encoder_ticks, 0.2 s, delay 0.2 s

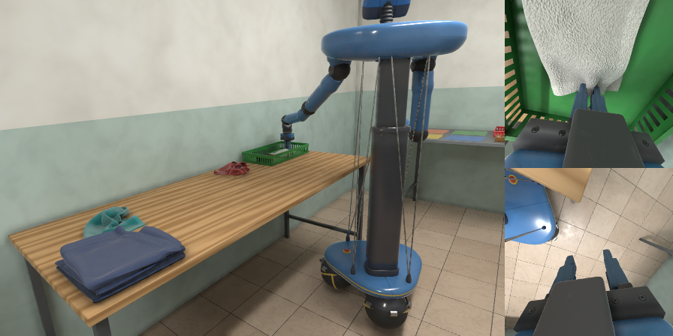R joints -7 -8 123 1 -107 -82, 401 -171 91, 15 4 -99, 99 -1 15, 50. L joints 28 48 30 2 -77 121, 618 489 34, 3 -2 -100, 51 86 0, 10. Torso joints 709. Base. Camera -1683 546 505, 96 9 -26, 8 -100 -5
1965,1959,3450,2061,836,1115,50,2362,2597,2387,2069,1174,3430,10,709,0,0,2048

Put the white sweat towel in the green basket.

1965,1960,3450,2061,835,1115,50,2363,2599,2381,2069,1178,3429,25,709,0,0,2048
